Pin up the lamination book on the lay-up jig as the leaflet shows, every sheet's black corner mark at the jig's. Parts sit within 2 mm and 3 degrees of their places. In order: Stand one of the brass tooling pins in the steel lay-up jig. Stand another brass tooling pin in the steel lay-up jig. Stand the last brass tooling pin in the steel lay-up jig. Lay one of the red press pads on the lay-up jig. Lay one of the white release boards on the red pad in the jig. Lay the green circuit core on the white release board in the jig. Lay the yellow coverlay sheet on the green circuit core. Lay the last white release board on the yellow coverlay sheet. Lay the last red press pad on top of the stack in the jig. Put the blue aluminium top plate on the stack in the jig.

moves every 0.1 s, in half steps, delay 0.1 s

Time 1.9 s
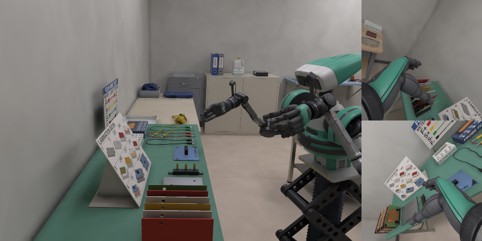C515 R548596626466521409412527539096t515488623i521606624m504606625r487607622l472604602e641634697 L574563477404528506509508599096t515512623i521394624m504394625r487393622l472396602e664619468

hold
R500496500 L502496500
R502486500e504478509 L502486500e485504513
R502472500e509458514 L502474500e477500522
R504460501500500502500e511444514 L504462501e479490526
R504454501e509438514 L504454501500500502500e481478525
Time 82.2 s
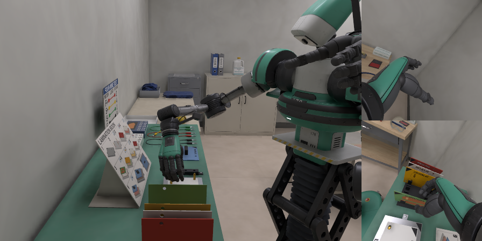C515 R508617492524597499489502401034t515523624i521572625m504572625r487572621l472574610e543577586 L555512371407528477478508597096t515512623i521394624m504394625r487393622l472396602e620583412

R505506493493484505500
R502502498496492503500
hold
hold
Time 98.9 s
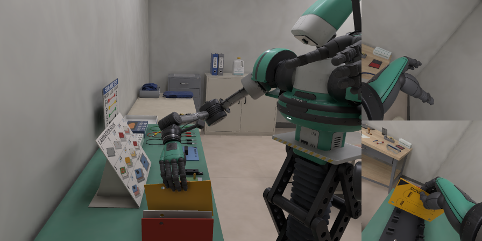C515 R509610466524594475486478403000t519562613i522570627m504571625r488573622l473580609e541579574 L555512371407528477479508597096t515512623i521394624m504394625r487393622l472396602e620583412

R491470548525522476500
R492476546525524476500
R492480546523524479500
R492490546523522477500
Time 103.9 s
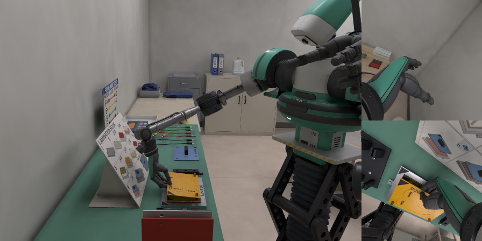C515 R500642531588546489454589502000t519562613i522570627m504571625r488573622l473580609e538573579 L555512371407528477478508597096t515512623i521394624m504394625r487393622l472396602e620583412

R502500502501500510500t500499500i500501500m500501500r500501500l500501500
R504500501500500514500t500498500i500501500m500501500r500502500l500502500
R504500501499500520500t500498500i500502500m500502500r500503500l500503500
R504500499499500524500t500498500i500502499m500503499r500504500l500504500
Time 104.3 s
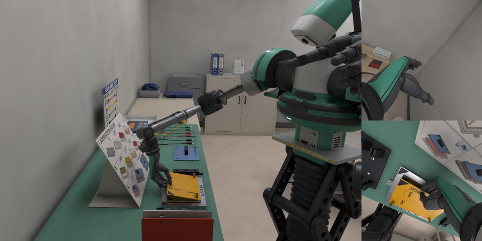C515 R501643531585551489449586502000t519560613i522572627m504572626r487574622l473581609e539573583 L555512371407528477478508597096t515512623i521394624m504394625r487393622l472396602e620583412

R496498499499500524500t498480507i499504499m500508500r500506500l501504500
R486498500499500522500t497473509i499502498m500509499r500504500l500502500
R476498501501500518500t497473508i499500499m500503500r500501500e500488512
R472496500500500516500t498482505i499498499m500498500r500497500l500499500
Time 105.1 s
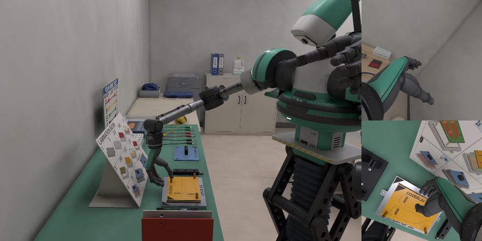C515 R494640531568573489427568501035t515525624i520573625m504576625r487576622l473583609e541569592 L555512371407528477479508597096t515512623i521394624m504394625r487393622l472396602e620583412

R501450480492484513500i500499500r500497500l500496500
R506458469490474512500l500496500
R509466462487468510500l500496500
R508468458485466510500l500496500
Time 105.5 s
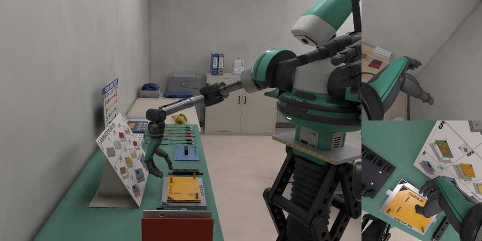C515 R493630528562578492421561490034t515523624i521571625m504571625r488572622l473578609e541566595 L555512371407528477478508597096t515512623i521394624m504394625r487393622l472396602e620583412

R510470454483466510500
R511470450484466512500
R515472435486466512500
R519474421485466510500
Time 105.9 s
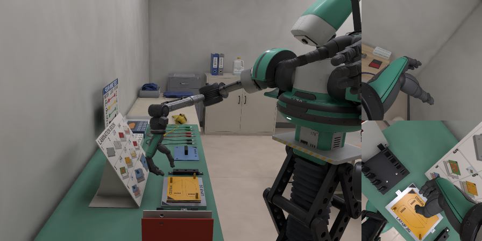C515 R495624519556583498422552464034t515523624i521571625m504571625r488572622l473574609e541566594 L555512371407528477478508597096t515512623i521394624m504394625r487393622l472396602e620583412

R522474410485466510500
R519474408486466512500e484508456
R519478408486466512500e483506452
R522480410485466510500
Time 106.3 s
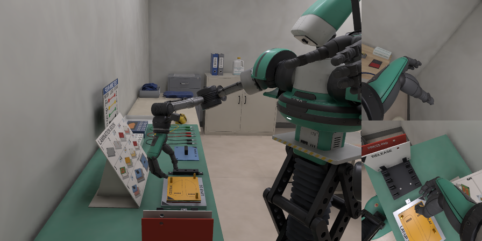C515 R498619501549587502431541441034t515523624i521571625m504571625r488572622l473574609e538568586 L555512371407528477478508597096t515512623i521394624m504394625r487393622l472396602e620583412

R524486410483466510500
R522492410484468512500
R520498410486468512500
R522498410486466512500
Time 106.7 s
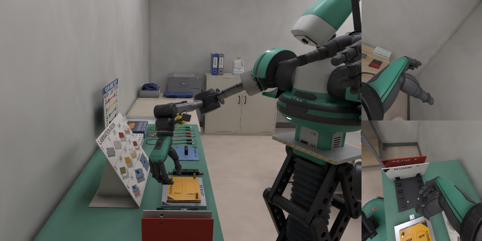C515 R503616480540591504447527420034t515523624i521571625m504571625r488572622l473574609e535571571 L555512371407528477478508597096t515512623i521394624m504394625r487393622l472396602e620583412

R521498408484466512500
R520500412483466510500
R518500425485466510500
R516504439486468512500
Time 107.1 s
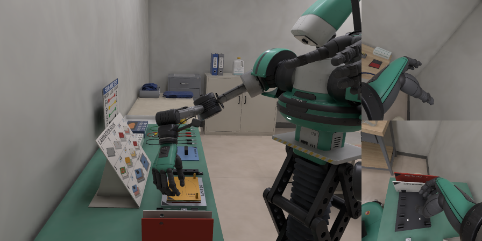C515 R507616462532595503467514407034t515523624i521571625m504571625r488572622l473574609e535572557 L555512371407528477478508597096t515512623i521394624m504394625r487393622l472396602e620583412

R512506456484468512500
R510508470484466512500
R507508479485468510500
R505508481487474510500
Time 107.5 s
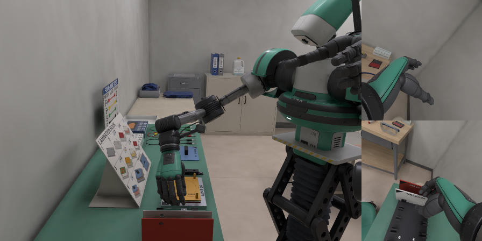C515 R509617453525597500487503401034t515523624i521571625m504571625r488572622l473574609e536573552 L555512371407528477478508597096t515512623i521394624m504394625r487393622l472396602e620583412

R504504487493484505500
R501502494496492503500
hold
hold
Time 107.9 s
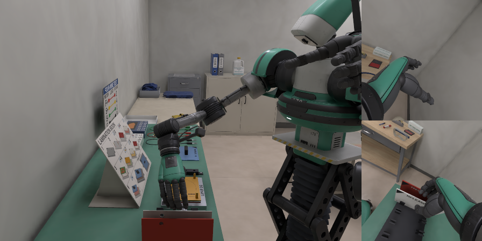C515 R509618450521598497500497400034t515523624i521571625m504571625r488572622l473574609e536574549 L555512371407528477478508597096t515512623i521394624m504394625r487393622l472396602e620583412

hold
R500510500t500503500i500497500m500497500r500496500l500496500
R500522500
R500536500t500499500i500501500m501500500
R500542500t500506499i500498500m500499500
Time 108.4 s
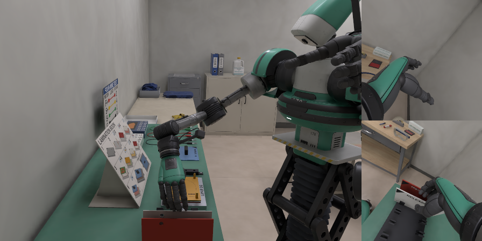C515 R509620450521598497500497400030t515525624i521569625m504569625r488569622l473571609e537575549 L555512371407528477478508597096t515512623i521394624m504394625r487393622l472396602e620583412

R501536504t500501500i500499500m500499500e504506501
R499524508t500504500i500498500
R499512508t501513497i500494499m500496499
Rt500500501i500501500m500499500
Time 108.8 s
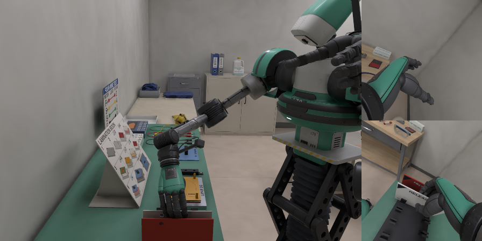C515 R509628451521598497501497400025t515528624i521568625m504568625r488568622l473570609e538576549 L555512371407528477478508597096t515512623i521394624m504394625r487393622l472396602e620582412

Rt499495501i500501500m500501500
Rt499492502i500502501
hold
hold
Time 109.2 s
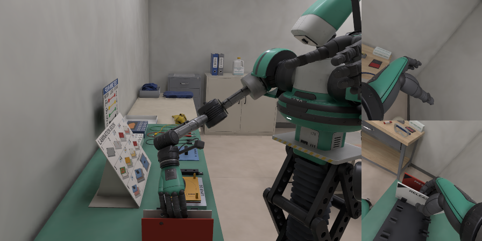C515 R509628451521598497500497400027t515526624i521568625m504568625r488568622l473570609e538577549 L555512371407528477478508597096t515512623i521394624m504394625r487393622l472396602e620583412

Rt501513500i500497500m500502501r500505500l500509500
Rt504524493
Rt505527490m500502500l500508500
Rt505525488
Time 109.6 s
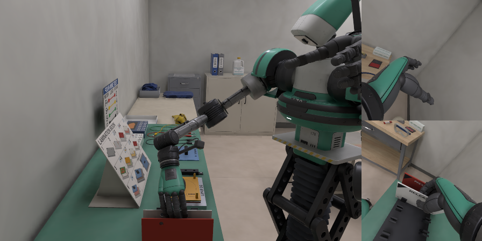C515 R509628451521598497500497400010t517543621i521566626m504569626r488572622l473578609e538577549 L555512371407528477478508597096t515512623i521394624m504394625r487393622l472396602e620583412

Rt504519490i500498500
Rt503518489i500495499
Rt503519486i500489498
Rt503520483i500488497m501497500
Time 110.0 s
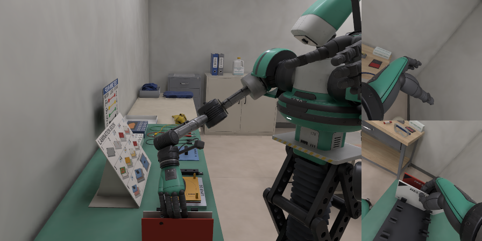C515 R509628451521598497500497400000t520559615i521571627m504572625r488573622l473580609e538577549 L555512371407528477478508597096t515512623i521394624m504394625r487393622l472396602e620583412

Rt503520482m501496499
Rm501494499
Rm500492498
hold
R500498498500500500500
R500494500
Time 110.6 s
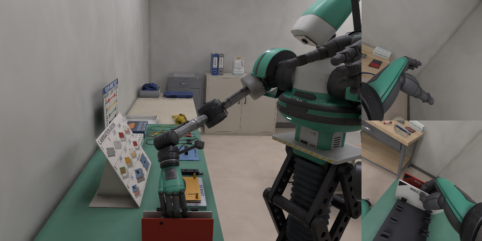C515 R509628452521598497500496400000t520560613i522571626m504572626r488573622l473580609e538577549 L555512371407528477478508597096t515512623i521394624m504394625r487393622l472396602e620583412

R500486500498500500500
R500472500494502501500m500498499
R502462502486502500500m499496498
R505452503476504499500m499494498
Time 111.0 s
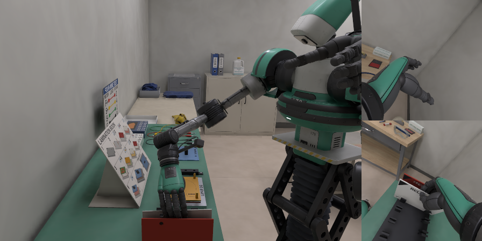C515 R509625451520598493500493400000t520561613i522571626m504572626r487573622l473580609e538577552 L555512371407528477479508597096t515512623i521394624m504394625r487393622l472396602e620583412

R505444507469508498500t504517485i499488498m500492498
R503446518473510498500t503515486m501490497r500498499
R498450529483512494500t503514487
R494458541500518488500
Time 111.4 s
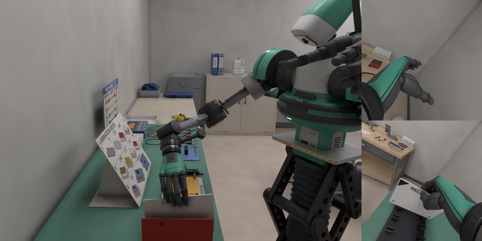C515 R510614453520594473494474404000t520563610i521572627m504571626r487573621l473580609e540580563 L556512371407528477479508597096t515512623i521394624m504394625r487393622l472396602e620583412

R491464554514522482500
R490466558521522479500
R492468556523522477500
R491472552525522476500
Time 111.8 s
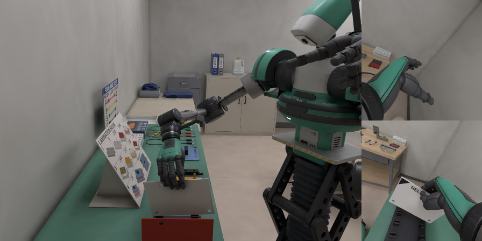C515 R508607464529593478477485404000t520563610i521572627m504571625r487572621l473580609e538576571 L555512371407528477479508597096t515512623i521394624m504394625r487393622l472396602e620583412

R491480552525522476500
R491490550523522477500e489474524
R491500550523522477500
R491506552523522477500
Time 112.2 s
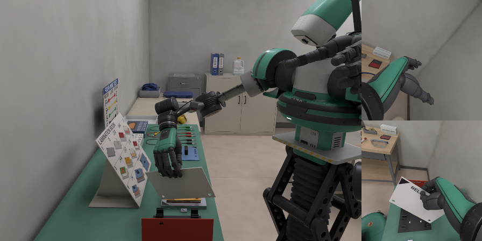C515 R507604475541590488460506408000t520563610i521572627m504571625r487572621l473580609e536571576 L555512371407528477479508597096t515512623i521394624m504394625r487393622l472396602e620583412

R491506552523522477500
R491506552523522479500
R493508551523522479500
R491514552523522477500
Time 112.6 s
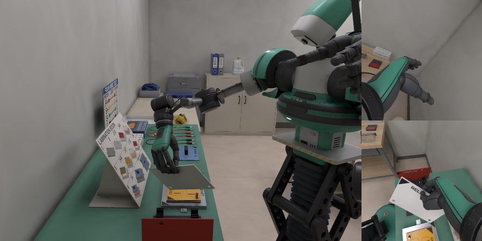C515 R505605486554584495449528419000t520563610i521572627m504571625r487572621l473580609e535569580 L555512371407528477479508597096t515512623i521394624m504394625r487393622l472396602e620583412

R491518552523524477500
R491526552525522476500
R491532552525522478500
R491534552523522479500
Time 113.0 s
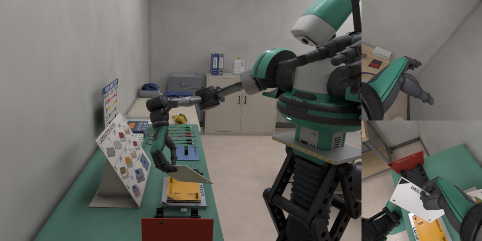C515 R504609495566575498444547432000t520563610i521572627m504571625r487572621l473580609e536568582 L555512371407528477479508597096t515512623i521394624m504394625r487393622l472396602e620583412

R493534551523522479500
R493534553523522477500
R493534553523522477500
R491536554523524477500m500498500r500501501
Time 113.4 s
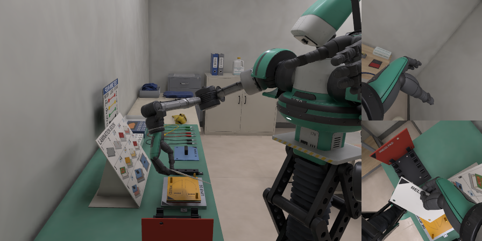C515 R503617508578563498444568454000t520563610i521572627m504571625r487572621l473580609e536568583 L555512371407528477478508597096t515512623i521394624m504394625r487393622l472396602e620583412

R491540552523522479500r500502502
R491542554523522479500m500496499r500502502
R493542553525522476500m500493498r500500501
R493542553525522476500m500490497r500498499
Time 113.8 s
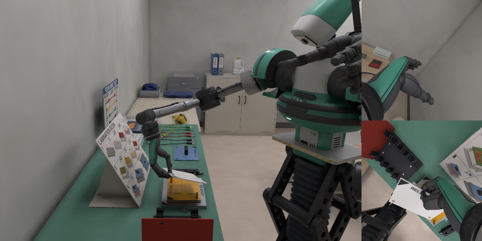C515 R501624517585552494449581472000t520564610i521572627m504573626r487575623l473580609e536569583 L555512371407528477478508597096t515512623i521394624m504394625r487393622l472396602e620583412

R493540551523522479500t503512489m500489496
R495538549522520481500
R496534543520518481500
R498522529512512488500
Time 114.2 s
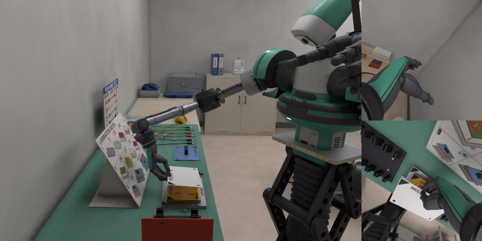C515 R500633529592538486462592496000t520564610i521572627m503572626r487574622l473580609e536570578 L555512371407528477478508597096t515512623i521394624m504394625r487393622l472396602e620583412

R498508512m501497500r500499499
R501502504502500500500m501495499
Rm502494498r500498498
Rm501491497r501497499
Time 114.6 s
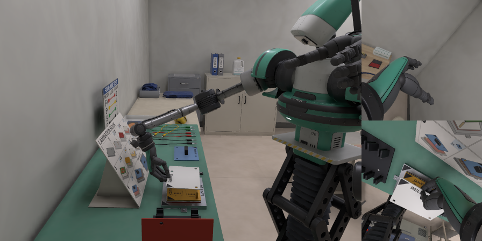C515 R500635532592535484465594502000t520564610i522572627m504572626r487574622l473580609e536570577 L555512371407528477478508597096t515512623i521394624m504394625r487393622l472396602e620583412

R500498500m500490496
Ri499489498m499489496r501497500
R500502500500498502500
R504504497501496506500
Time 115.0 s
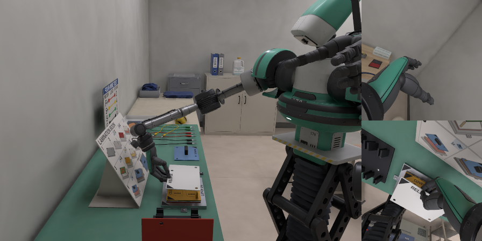C515 R500635532592535485465594502000t521564610i521573627m504571625r488572621l473580609e536570577 L555512371407528477478508597096t515512623i521394624m504394625r487393622l472396602e620583412

R506508499501494510500m500498500r499502501
R504510499499494510500m501498500r498504501
R502512500499496508500m501496499r497505502
R502512500m501493498
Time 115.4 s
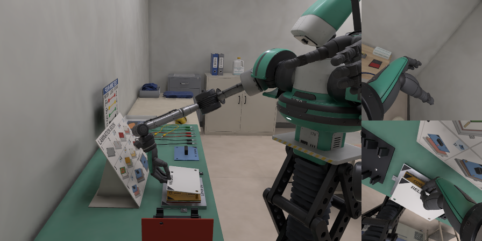C515 R501637531591541488459591500000t520565609i521573627m504573626r487575622l473580609e537571580 L555512371407528477479508597096t515512623i521394624m504394625r487393622l472396602e620583412

R500512500t503513487m500490497r500499500
R500512500498500502500m500489496r502497499
R500512500
R502510502497500505500
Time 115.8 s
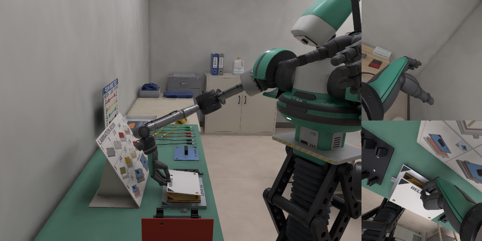C515 R501640531590543488457590499000t521565609i521573627m504572626r487575622l473580609e537572580 L555512371407528477478508597096t515512623i521394624m504394625r487393622l472396602e620583412

hold
R500502502
hold
R500500500
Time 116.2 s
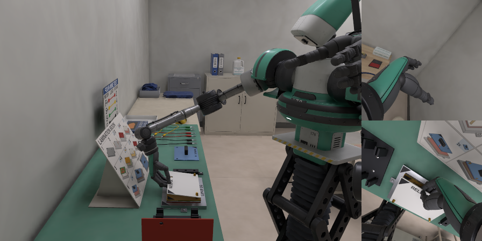C515 R501641532589544488455589498000t521565609i521573627m504572626r487574622l473580609e538572581 L555512371407528477478508597096t515512623i521394624m504394625r487393622l472396602e620583412

hold
hold
hold
Rt502510491i500491499m500498500
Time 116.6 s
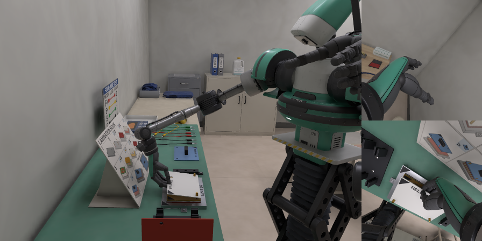C515 R501641531589544488455589498000t521565609i521573627m504572626r487574622l473580609e538572581 L555512371407528477478508597096t515512623i521394624m504394625r487393622l472396602e620583412

R502498500501500504500t501504497i500497500m500499500e499492510
R502498500501500510500t500499500i500501500m500500499r500501500
R504498501500500514500m500500499r500502500l500502500
R506500501499500520500t500498500i500501499m500501499r500502500l500503500
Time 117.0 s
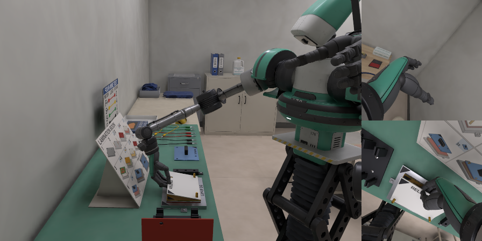C515 R501641531587548488451587498000t521564609i521575627m504574626r487575622l473580609e539571585 L555512371407528477479508597096t515512623i521394624m504394625r487393622l472396602e620583412

R504500501499500524500t500498501i500502500m500502500r500503500l500503500
R498500500499500524500t498482508i500503499m500505500r500505500l500506500
R490498499499500524500t496472512i499500499r500503500l500503500
R480498499499500520500t496471512i499497499m500502500r500499500
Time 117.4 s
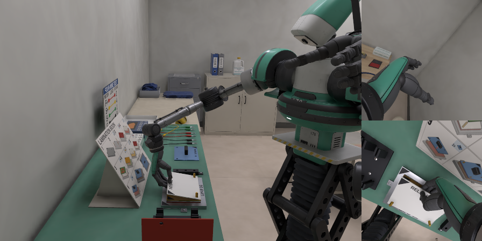C515 R501642532579560488439579498004t520559611i522578627m504576625r487578622l472585610e541570591 L555512371407528477479508597096t515512623i521394624m504394625r487393622l472396602e620583412

R472496500501500518500t497478507i500496499m500498500r500497500
R472486500500500516500t498486504i500495499m500496500r500496499l500499500
R476474499500500514500m500495500r500496499l499498500
R482456499500500512500t500496501m500496500r500495500l499498500
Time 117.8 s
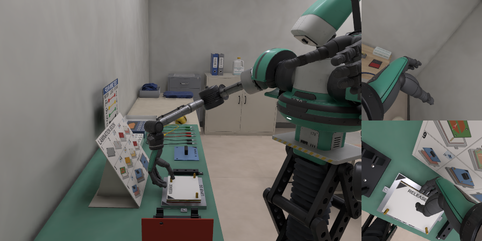C515 R495641531569571488428569497034t515526624i521573625m504576625r487576622l472585610e541568594 L555512371407528477479508597096t515512623i521394624m504394625r487393622l472396602e620583412

R489444493498496512500t500498500i500498500m500496500l500495500
R497446482494486513500t500498500m500498500l501494500
R504456469490478514500l501493500
R509464460488472512500l500494500
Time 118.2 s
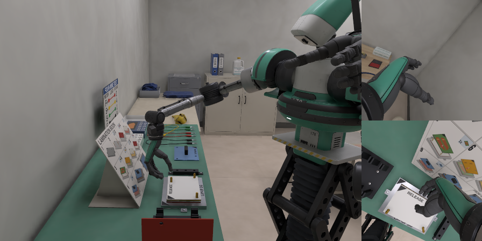C515 R493632530564576489423563493033t515523624i521571625m504572625r487572622l472580610e541565596 L555512371407528477478508597096t515512623i521394624m504394625r487393622l472396602e620583412

R510468456485468510500
R509470450485466510500
R510472444486466512500
R514472429486466512500
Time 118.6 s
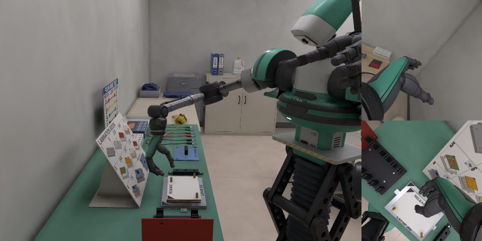C515 R495624520558581496422554467034t515522624i521571625m504571625r487572622l472574610e540565595 L555512371407528477478508597096t515512623i521394624m504394625r487393622l472396602e620583412

R518474415486466512500e483506464
R520474400486466512500
R520476396486466512500
R520478396486466512500
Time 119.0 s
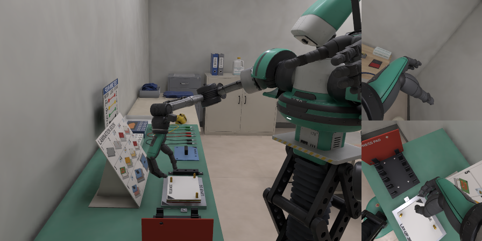C515 R497620504552585500428544446034t515522624i521571625m504571625r487572622l472574610e538566588 L555512371407528477478508597096t515512623i521394624m504394625r487393622l472396602e620583412

R522480396486466512500
R522484396484466512500
R522492396484466512500
R520496396486468512500
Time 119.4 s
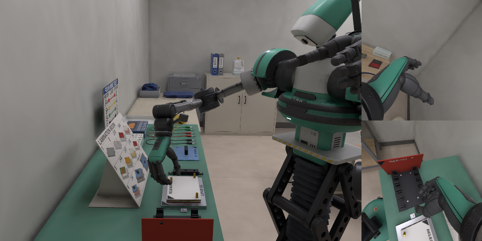C515 R502616480543590503443530423034t515522624i521571625m504571625r487572622l472574610e534570571 L555512371407528477478508597096t515512623i521394624m504394625r487393622l472396602e620583412

R522498396486468512500
R522498396486466512500e499498421
R520500400486466512500
R518500413484468512500
